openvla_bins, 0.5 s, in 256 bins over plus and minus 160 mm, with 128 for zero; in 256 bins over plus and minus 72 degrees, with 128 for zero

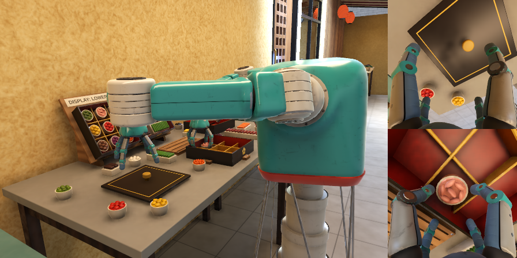R 28 66 1256, 4 97 23, -55 21 -80, 79, tips 0 -47 123, 47 0 123, 0 46 123, -46 0 123. L -181 90 892, 4 97 24, 37 -24 90, 126, tips 0 73 123, 73 0 123, 0 -73 123, -73 0 123. Base. Camera 1188, -4 -97 -24

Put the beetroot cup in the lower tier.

127 95 119 128 128 128 161 128 128 128 128 128 128 128 128 128 128 128 128 128 128 128 128 128 128 255 128 128 128 128 128 128 128 128 128 128 128 128 128 128 128
